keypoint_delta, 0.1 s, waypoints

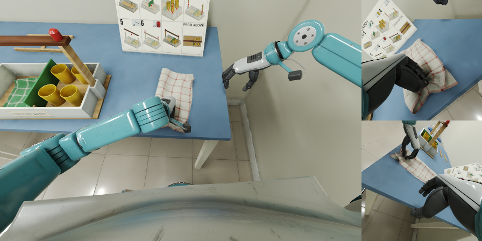R 206 406 363, 0 100 0, -96 0 27, 51, tips 15 14 125, 21 79 126, 4 79 125. L -40 474 268, 1 100 0, -11 0 -99, 1, tips 16 -40 122, 21 -55 124, 4 -57 124. Base. Camera 488, 0 88 47, 100 0 0

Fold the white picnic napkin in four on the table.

R500500501496501501504501498t500500500i500500500m500500500 L500497504501500503500500494t501492498i500506498m500502499 B500500500
